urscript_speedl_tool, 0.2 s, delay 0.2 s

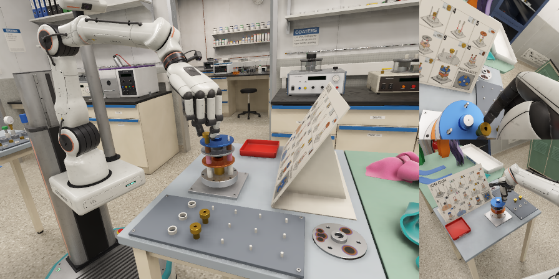R -25 198 641, 0 100 0, 66 0 -75, 12, tips 21 43 176, 22 89 178, 10 63 99, -14 58 89, -31 58 79. Base. Camera 373, -2 33 94, 100 7 0

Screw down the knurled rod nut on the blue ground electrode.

speedl(in_tool([0.000, 0.000, 0.000, 0.00, 0.00, 0.00]), a=5)
rq_move(252)
set_thumb([-0.035, 0.032, 0.001])
set_index([0.038, -0.030, 0.001])
set_middle([0.000, 0.000, 0.000])
set_ring([0.000, 0.000, 0.000])
set_little([0.000, 0.000, 0.000])
set_base([0.000, 0.000, 0.00])
